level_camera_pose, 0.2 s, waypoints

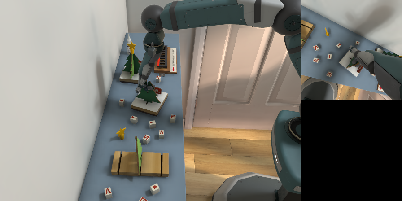R 28 552 674, 54 80 -25, -73 60 34, 0, tips 65 96 79, 23 81 105, 5 83 111. Base. Camera 660, -1 67 74, 100 1 0
R507638419554580475427560534000t500500500i500500500m500500500 B500500500

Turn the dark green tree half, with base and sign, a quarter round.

R506638418552580470431560541000t499501499i499500499m500501500
